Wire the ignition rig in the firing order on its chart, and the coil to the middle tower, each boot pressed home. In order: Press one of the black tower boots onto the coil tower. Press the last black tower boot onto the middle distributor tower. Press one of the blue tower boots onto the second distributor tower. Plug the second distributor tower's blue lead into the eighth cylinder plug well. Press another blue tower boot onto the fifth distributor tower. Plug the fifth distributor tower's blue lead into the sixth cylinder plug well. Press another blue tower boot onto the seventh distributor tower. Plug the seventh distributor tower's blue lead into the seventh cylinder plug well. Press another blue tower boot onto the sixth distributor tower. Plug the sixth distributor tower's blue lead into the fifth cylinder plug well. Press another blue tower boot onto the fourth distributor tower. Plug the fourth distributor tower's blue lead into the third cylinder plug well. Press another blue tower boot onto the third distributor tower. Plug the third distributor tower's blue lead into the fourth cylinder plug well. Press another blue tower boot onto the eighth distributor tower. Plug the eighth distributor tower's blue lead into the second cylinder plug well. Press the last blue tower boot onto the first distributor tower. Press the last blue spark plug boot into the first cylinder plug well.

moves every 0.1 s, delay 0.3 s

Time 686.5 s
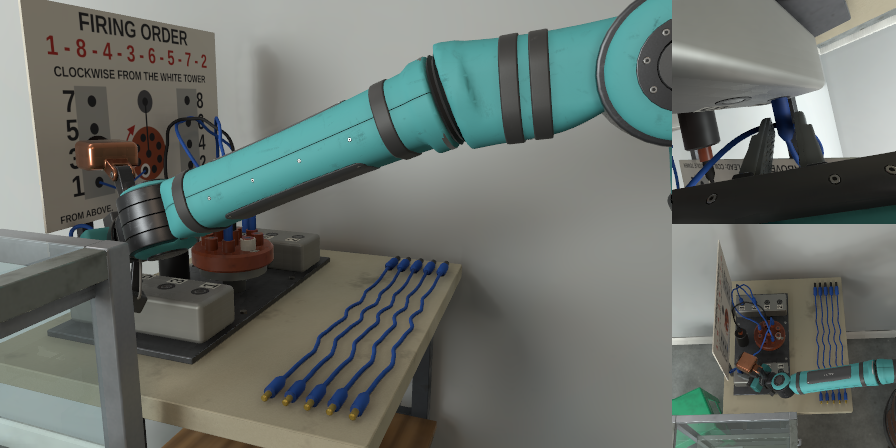C513 R411560451440543567425499434022

R550495467482510498496
R553498468480511497500
R551499469479511496500
R548500471478511496500
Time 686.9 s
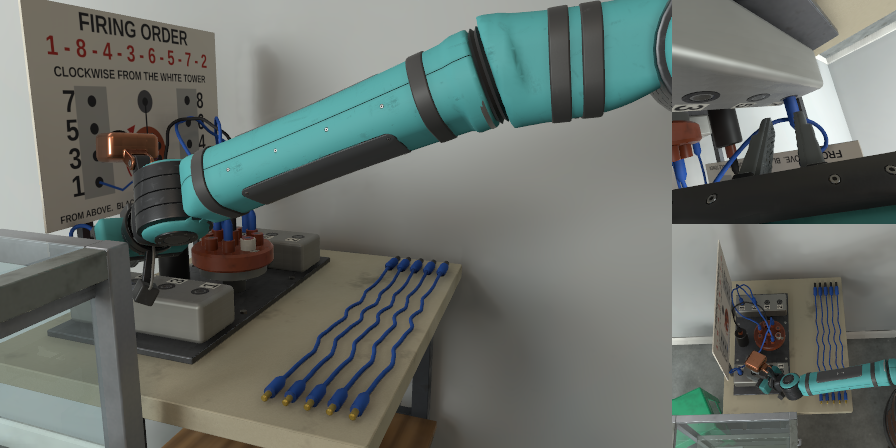C513 R422559443445552565420491440022

R545501472478511495500
R541500474478511495500
R537499475479511494500
R533499476478511494500
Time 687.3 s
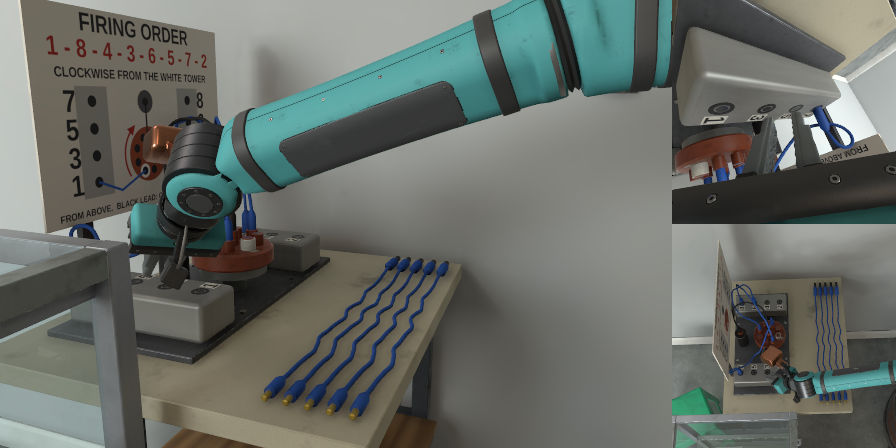C513 R439559433455569557413481455018

R529499477478511494500
R526500478478510494500
R522501480478510494500
R518502482478510495500
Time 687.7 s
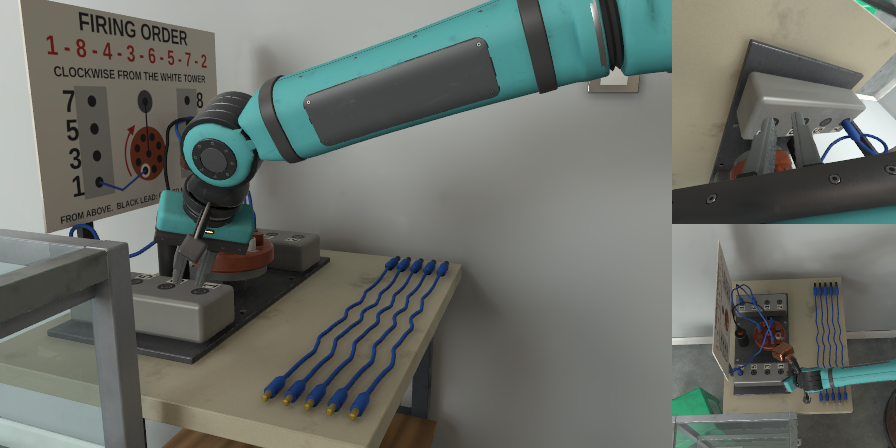C513 R451559424466584542407476472018

R515503485478510495500
R515505487478510495500
R515507488479510495500
R518508487479511495500
